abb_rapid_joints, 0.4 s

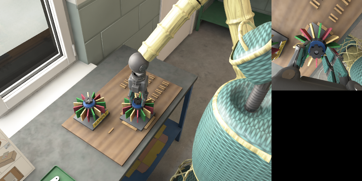R joints 153 9 43 125 -36 -45 136, 510 41 156, 1 0 -100, -95 -31 -1, 48. Torso joints 446. Camera 59 681 1046, 40 -56 -73, -81 -59 0
MoveAbsJ [152.7,9.1,43.2,125.0,-35.8,-45.4,136.5], vmax, fine, tool0;
g_MoveTo 48.4;
Set_torso [446.0];

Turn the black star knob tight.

MoveAbsJ [143.0,17.4,53.0,124.8,-49.9,-54.9,95.2], vmax, fine, tool0;
